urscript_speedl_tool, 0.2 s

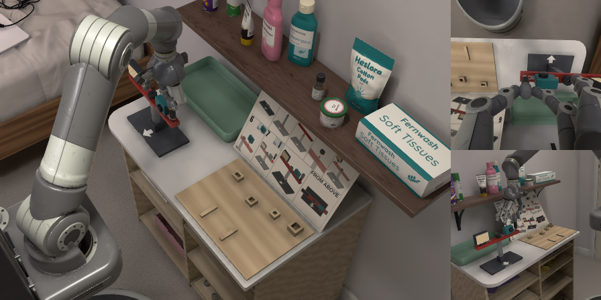R -166 1123 1160, 0 100 4, -57 -3 82, 19, tips 0 -22 174, 30 96 176, 0 20 177, -30 99 175. Camera 1371, 0 76 65, 100 0 0

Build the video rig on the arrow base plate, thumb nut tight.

speedl(in_tool([0.003, -0.003, 0.027, 0.00, 0.00, 0.00]), a=5)
rq_move(249)
set_thumb([0.000, 0.000, 0.000])
set_index([0.000, 0.000, 0.000])
set_middle([0.000, 0.000, 0.000])
set_ring([0.000, 0.000, 0.000])
